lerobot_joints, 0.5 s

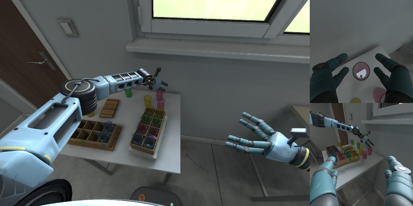R joints -25 18 40 135 -78 80 -144, 371 -248 264, 57 79 -22, 81 -58 -2, 112, tips 19 -66 131, 19 66 131, -19 66 131, -19 -66 131. L joints 81 17 -103 50 -95 28 -78, 732 73 126, 62 -34 -71, -48 -88 0, 62, tips 19 39 131, 19 -39 131, -19 -38 131, -19 39 131. Torso joints 750. Base. Camera 131 12 628, 65 11 -75, 16 -99 0
{"right_j1.pos": -24.5, "right_j2.pos": 17.7, "right_j3.pos": 40.3, "right_j4.pos": 135.1, "right_j5.pos": -77.9, "right_j6.pos": 79.5, "right_j7.pos": -143.6, "right_grip.pos": 100, "right_thumb_x.pos": 18.6, "right_thumb_y.pos": -65.9, "right_thumb_z.pos": 131.2, "right_index_x.pos": 18.6, "right_index_y.pos": 65.7, "right_index_z.pos": 131.2, "right_middle_x.pos": -18.6, "right_middle_y.pos": 65.7, "right_middle_z.pos": 131.2, "right_ring_x.pos": -18.6, "right_ring_y.pos": -65.7, "right_ring_z.pos": 131.2, "left_j1.pos": 81.4, "left_j2.pos": 16.5, "left_j3.pos": -103.2, "left_j4.pos": 50.3, "left_j5.pos": -95.4, "left_j6.pos": 27.9, "left_j7.pos": -78.2, "left_grip.pos": 55, "left_thumb_x.pos": 18.6, "left_thumb_y.pos": 39.0, "left_thumb_z.pos": 131.3, "left_index_x.pos": 18.6, "left_index_y.pos": -38.8, "left_index_z.pos": 130.9, "left_middle_x.pos": -18.6, "left_middle_y.pos": -38.2, "left_middle_z.pos": 130.7, "left_ring_x.pos": -18.6, "left_ring_y.pos": 38.6, "left_ring_z.pos": 131.1, "t1.pos": 750.3, "forward.pos": 0.0, "left.pos": 0.0, "turn_left.pos": 0.0}

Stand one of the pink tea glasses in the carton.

{"right_j1.pos": -24.5, "right_j2.pos": 17.7, "right_j3.pos": 40.3, "right_j4.pos": 135.1, "right_j5.pos": -77.9, "right_j6.pos": 79.5, "right_j7.pos": -143.6, "right_grip.pos": 100, "right_thumb_x.pos": 18.6, "right_thumb_y.pos": -65.8, "right_thumb_z.pos": 131.2, "right_index_x.pos": 18.6, "right_index_y.pos": 65.7, "right_index_z.pos": 131.2, "right_middle_x.pos": -18.6, "right_middle_y.pos": 65.7, "right_middle_z.pos": 131.2, "right_ring_x.pos": -18.6, "right_ring_y.pos": -65.7, "right_ring_z.pos": 131.2, "left_j1.pos": 77.7, "left_j2.pos": 13.7, "left_j3.pos": -101.7, "left_j4.pos": 44.2, "left_j5.pos": -92.8, "left_j6.pos": 26.2, "left_j7.pos": -83.8, "left_grip.pos": 49, "left_thumb_x.pos": 18.6, "left_thumb_y.pos": 33.0, "left_thumb_z.pos": 131.3, "left_index_x.pos": 18.6, "left_index_y.pos": -32.8, "left_index_z.pos": 130.9, "left_middle_x.pos": -18.6, "left_middle_y.pos": -32.2, "left_middle_z.pos": 130.7, "left_ring_x.pos": -18.6, "left_ring_y.pos": 32.6, "left_ring_z.pos": 131.1, "t1.pos": 750.3, "forward.pos": 0.0, "left.pos": 0.1, "turn_left.pos": 0.0}
